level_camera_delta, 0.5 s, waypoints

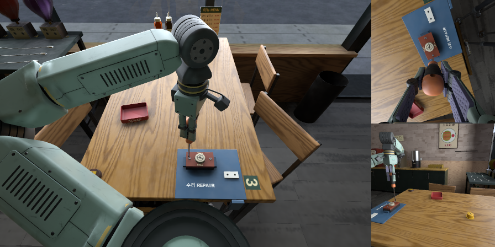R 15 387 306, 0 100 0, -41 0 -91, 31. Base. Head 0 50. Camera 597, 0 77 64, 100 0 0

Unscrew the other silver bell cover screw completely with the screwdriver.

R498503498500633500491 B500500500
